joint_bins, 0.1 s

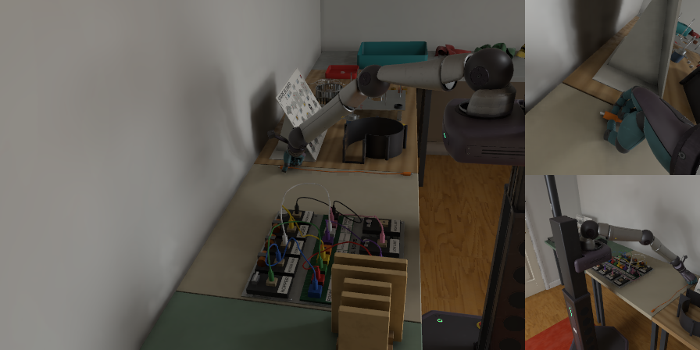R joints 30 104 23 31 89 -36 -52, 696 -354 -4, 34 0 -94, 1 -100 1, 2, tips 18 33 106, 19 58 107, 6 44 71, -10 40 63, -21 40 56. Torso joints 863. Base. Camera 279 1360 885, 25 -85 -46, -97 -25 -6

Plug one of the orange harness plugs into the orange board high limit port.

128 126 127 131 127 128 130 1 128 128 128 128 128 128 128 128 127 128 128 127 128 128 128 128 128 128 128
